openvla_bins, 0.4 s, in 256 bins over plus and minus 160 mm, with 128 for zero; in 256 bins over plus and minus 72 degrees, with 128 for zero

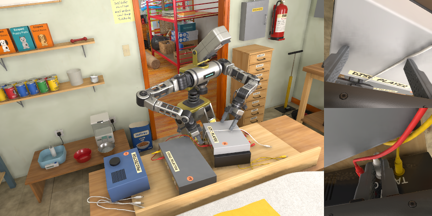R 241 208 1355, 48 77 42, -6 -45 89, 10. L 395 101 1323, -37 89 28, 30 40 -87, 87. Base. Camera 897, -10 -88 -47

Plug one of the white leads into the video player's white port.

129 130 125 128 128 128 0 128 128 128 128 128 128 203 128 128 128
